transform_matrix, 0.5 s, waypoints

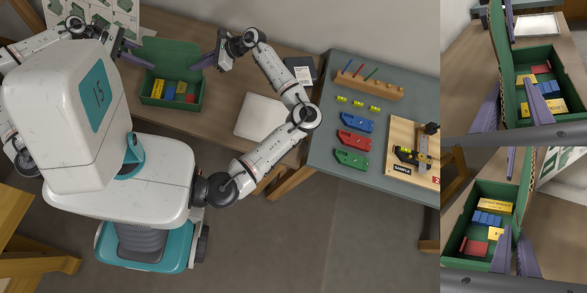R 523 -74 120, -3 77 -64, 100 4 0, 8. L 516 83 119, 4 -87 -48, -100 -4 -1, 34. Base. Camera -96 -227 929, 37 1 -93, 15 -99 5
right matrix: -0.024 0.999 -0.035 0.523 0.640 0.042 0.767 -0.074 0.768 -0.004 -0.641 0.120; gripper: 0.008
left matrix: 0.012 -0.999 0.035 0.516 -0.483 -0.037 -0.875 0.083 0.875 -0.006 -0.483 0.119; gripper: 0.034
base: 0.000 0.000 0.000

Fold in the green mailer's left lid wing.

right matrix: -0.021 0.999 -0.029 0.524 0.643 0.036 0.765 -0.074 0.766 -0.002 -0.643 0.121; gripper: 0.000
left matrix: 0.011 -0.999 0.039 0.522 -0.358 -0.040 -0.933 0.177 0.934 -0.004 -0.358 0.127
